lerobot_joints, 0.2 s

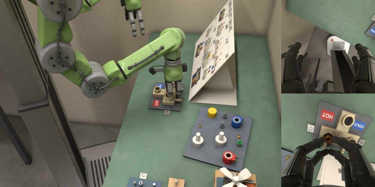R joints -10 -18 35 89 129 135 58, 413 -140 59, 0 0 -100, 15 99 0, 10, tips 18 -12 147, 18 14 147, -18 7 146, -18 -5 146. L joints 2 -55 85 85 115 154 -157, 349 206 190, 0 0 -100, 0 -100 0, 126, tips 18 74 147, 18 -74 147, -18 -74 147, -18 74 147. Torso joints 832. Base. Camera 136 -987 908, 12 72 -69, 96 -25 -9
{"right_j1.pos": -9.8, "right_j2.pos": -17.7, "right_j3.pos": 35.1, "right_j4.pos": 89.2, "right_j5.pos": 129.3, "right_j6.pos": 135.3, "right_j7.pos": 57.6, "right_grip.pos": 8, "right_thumb_x.pos": 18.4, "right_thumb_y.pos": -11.8, "right_thumb_z.pos": 146.9, "right_index_x.pos": 18.4, "right_index_y.pos": 14.4, "right_index_z.pos": 146.9, "right_middle_x.pos": -18.4, "right_middle_y.pos": 6.8, "right_middle_z.pos": 146.0, "right_ring_x.pos": -18.4, "right_ring_y.pos": -5.2, "right_ring_z.pos": 146.0, "left_j1.pos": 1.7, "left_j2.pos": -55.5, "left_j3.pos": 85.3, "left_j4.pos": 85.2, "left_j5.pos": 114.6, "left_j6.pos": 154.1, "left_j7.pos": -157.1, "left_grip.pos": 100, "left_thumb_x.pos": 18.4, "left_thumb_y.pos": 74.0, "left_thumb_z.pos": 146.6, "left_index_x.pos": 18.4, "left_index_y.pos": -74.1, "left_index_z.pos": 146.5, "left_middle_x.pos": -18.4, "left_middle_y.pos": -74.1, "left_middle_z.pos": 146.5, "left_ring_x.pos": -18.4, "left_ring_y.pos": 74.1, "left_ring_z.pos": 146.5, "t1.pos": 832.2, "forward.pos": 0.0, "left.pos": 0.0, "turn_left.pos": 0.0}

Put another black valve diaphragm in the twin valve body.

{"right_j1.pos": -9.8, "right_j2.pos": -17.7, "right_j3.pos": 35.0, "right_j4.pos": 89.2, "right_j5.pos": 129.4, "right_j6.pos": 135.2, "right_j7.pos": 57.7, "right_grip.pos": 7, "right_thumb_x.pos": 18.4, "right_thumb_y.pos": -12.8, "right_thumb_z.pos": 146.9, "right_index_x.pos": 18.4, "right_index_y.pos": 15.4, "right_index_z.pos": 146.9, "right_middle_x.pos": -18.4, "right_middle_y.pos": 7.8, "right_middle_z.pos": 146.0, "right_ring_x.pos": -18.4, "right_ring_y.pos": -6.2, "right_ring_z.pos": 146.0, "left_j1.pos": 1.7, "left_j2.pos": -55.4, "left_j3.pos": 85.4, "left_j4.pos": 85.2, "left_j5.pos": 114.6, "left_j6.pos": 154.2, "left_j7.pos": -157.1, "left_grip.pos": 100, "left_thumb_x.pos": 18.4, "left_thumb_y.pos": 74.0, "left_thumb_z.pos": 146.6, "left_index_x.pos": 18.4, "left_index_y.pos": -74.1, "left_index_z.pos": 146.5, "left_middle_x.pos": -18.4, "left_middle_y.pos": -74.1, "left_middle_z.pos": 146.5, "left_ring_x.pos": -18.4, "left_ring_y.pos": 74.1, "left_ring_z.pos": 146.5, "t1.pos": 832.2, "forward.pos": 0.0, "left.pos": 0.0, "turn_left.pos": 0.0}
